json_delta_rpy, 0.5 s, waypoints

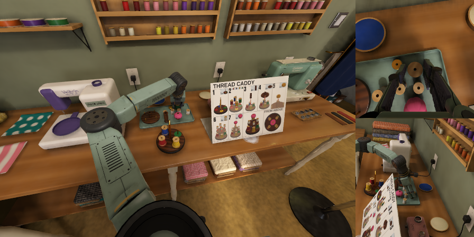R 870 -180 43, 44 -10 -89, -23 -97 0, 41. Base. Camera 236 -20 536, 71 -18 -68, -25 -97 0

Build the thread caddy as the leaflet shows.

{"arm": {"position": {"x": 0.1, "y": -0.1, "z": 0.4}, "grip": 0.01}, "base": {"forward": -0.5, "left": 0.7, "turn_left": 0.0}}
